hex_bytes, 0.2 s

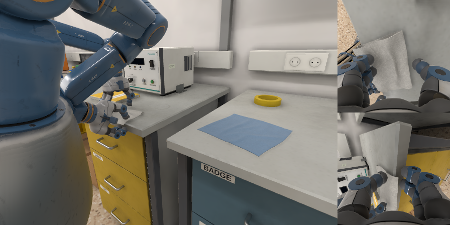R -173 245 578, 55 53 65, -34 85 -41, 24, tips 0 -24 116, 15 23 117, -15 23 117. L -213 221 710, 0 100 0, 72 0 69, 70, tips 0 47 116, 15 -46 118, -15 -46 118. Camera 1135, -1 35 94, 100 4 0

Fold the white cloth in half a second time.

800800800800800800CB58008008008008008008008008007D484476B80B7FDC225FF800800800800800800800800800
